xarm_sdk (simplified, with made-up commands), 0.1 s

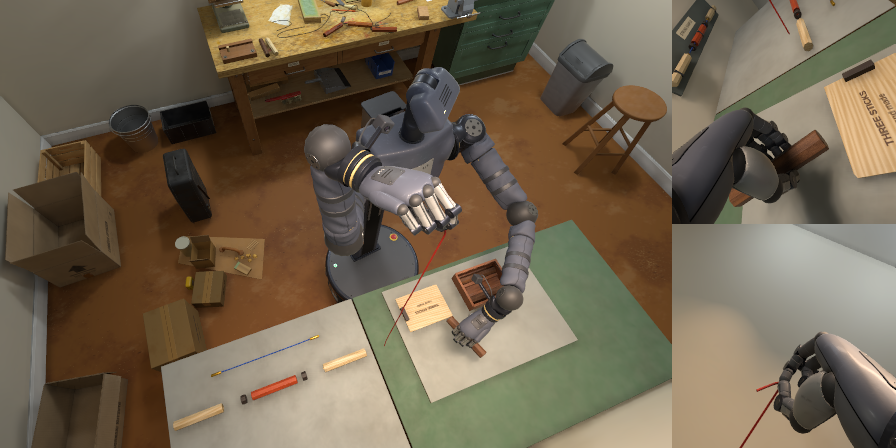R 498 -320 1704, 77 28 -57, 54 20 82, 0, tips 17 41 107, 19 51 108, 6 45 63, -10 43 56, -22 42 51. L 581 -66 930, 1 0 -100, -14 99 0, 22, tips 15 -28 124, 21 -65 126, 4 -65 125, -13 -64 121, -27 -62 109. Base. Camera 647 -580 2170, -44 23 -87, 47 88 0
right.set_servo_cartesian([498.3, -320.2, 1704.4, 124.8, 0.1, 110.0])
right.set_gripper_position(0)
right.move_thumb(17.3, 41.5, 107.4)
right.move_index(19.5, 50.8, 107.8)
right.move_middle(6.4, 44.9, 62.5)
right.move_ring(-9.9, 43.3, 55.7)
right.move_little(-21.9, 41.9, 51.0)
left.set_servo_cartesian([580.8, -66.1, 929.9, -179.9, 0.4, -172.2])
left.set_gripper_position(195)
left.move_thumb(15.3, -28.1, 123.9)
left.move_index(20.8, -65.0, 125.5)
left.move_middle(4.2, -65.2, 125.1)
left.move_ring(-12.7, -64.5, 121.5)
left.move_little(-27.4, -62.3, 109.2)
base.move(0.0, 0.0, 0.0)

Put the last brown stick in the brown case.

right.set_servo_cartesian([497.9, -320.7, 1704.4, 124.8, 0.1, 110.0])
right.set_gripper_position(2)
right.move_thumb(21.3, 62.7, 91.2)
right.move_index(23.3, 33.1, 93.5)
right.move_middle(6.4, 44.7, 63.2)
right.move_ring(-10.0, 43.6, 55.4)
right.move_little(-21.5, 41.9, 51.0)
left.set_servo_cartesian([579.1, -51.5, 930.7, -179.6, 0.0, -163.2])
left.set_gripper_position(61)
left.move_thumb(15.4, -50.0, 116.9)
left.move_index(20.6, -53.5, 121.7)
left.move_middle(4.2, -60.1, 123.0)
left.move_ring(-12.2, -61.3, 120.4)
left.move_little(-27.8, -61.8, 109.1)
